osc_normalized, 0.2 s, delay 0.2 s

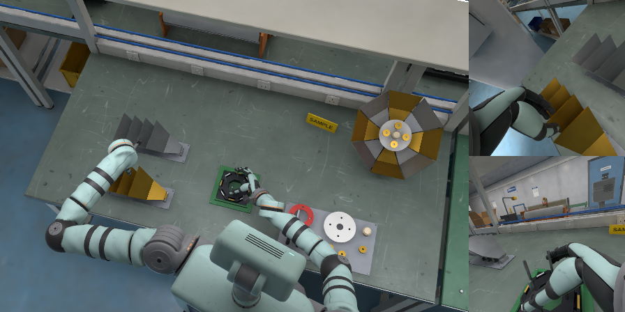R 386 260 81, -21 80 -56, 97 25 0, 78, tips 12 -5 105, 17 85 105, 3 86 106. L 198 575 185, 7 -28 -96, 25 -93 28, 15, tips 13 -25 104, 20 -53 105, 5 -53 105. Base. Camera -157 -80 1718, 35 22 -91, 50 -87 -1

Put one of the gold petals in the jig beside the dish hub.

[0.011, -0.030, 0.193, 0.000, 0.000, 0.000, -0.94, 0.000, -0.006, -0.001, 0.000, 0.000, 0.000, 0.000, 0.000, 0.000, 0.000, 0.000, 0.000, 0.000, 0.000, 0.000, 0.62, 0.000, 0.000, 0.000, 0.000, 0.000, 0.000, 0.000, 0.000, 0.000, 0.000, 0.000, 0.000]
